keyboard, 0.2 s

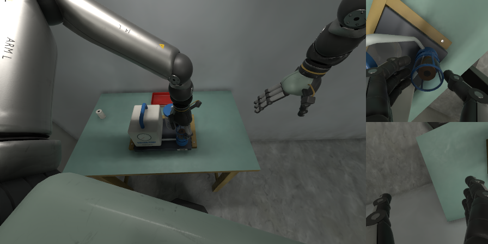R 349 358 330, 0 100 0, -97 0 25, 126, tips 0 -75 145, 23 74 147, 0 74 147, -23 74 147. L -5 499 330, 0 100 0, 55 0 -84, 58, tips 0 38 145, 23 -37 147, 0 -37 147, -23 -37 147. Base. Camera 617, 0 80 60, 100 0 0

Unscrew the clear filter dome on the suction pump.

L> x7 thumb 0 -5 0 index 0 4 0 middle 0 4 0 ring 0 5 0
